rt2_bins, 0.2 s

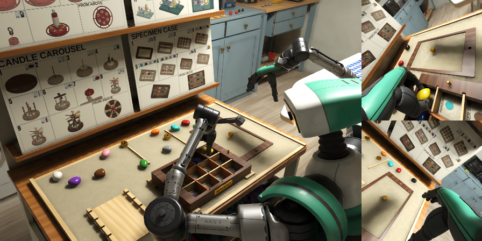R 497 -255 185, 2 1 -100, 100 1 2, 96, tips 15 -12 123, 21 106 124, 4 106 125, -13 107 122, -28 104 102. L 523 25 55, 0 -1 -100, -65 76 0, 12, tips 15 -27 124, 15 -64 126, 7 -45 63, -10 -43 56, -22 -42 51. Base. Camera -51 763 709, 60 -62 -50, -72 -70 1

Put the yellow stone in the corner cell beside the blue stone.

0 128 128 128 128 128 128 0 128 128 128 128 128 128 128 128 128 128 128 128 128 128 128 128 128 122 128 128 128 255 128 128 128 128 128 128 128 128 128 128 128 128 128 128 128 128 128 128
